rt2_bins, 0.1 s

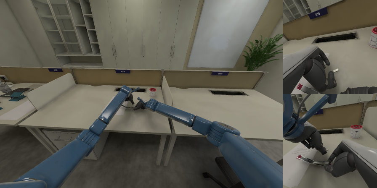R 879 114 19, 10 65 -75, 99 -15 0, 0, tips 23 52 176, 24 75 177, 9 64 89, -14 61 79, -32 59 72. L 975 167 26, 15 -24 -96, -86 -51 -1, 15, tips 24 -41 155, 24 -92 156, 9 -62 106, -14 -57 94, -31 -55 85. Camera 149 6 656, 84 5 -53, 6 -100 0

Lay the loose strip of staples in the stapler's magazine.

0 128 128 128 128 128 128 255 128 128 128 128 128 128 128 128 128 128 128 128 128 128 128 128 127 127 128 128 129 233 128 128 128 128 128 128 128 128 126 128 128 127 128 128 127
